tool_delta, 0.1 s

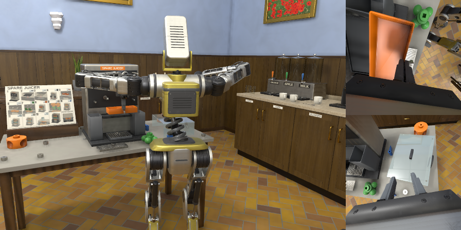R 81 280 1868, -44 76 48, 73 0 68, 40. L -312 324 1689, 2 100 -1, 43 -2 -90, 2. Base. Camera 565, 0 21 98, 100 -2 0

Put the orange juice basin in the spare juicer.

R496511494501500499500 L490470520501499497498
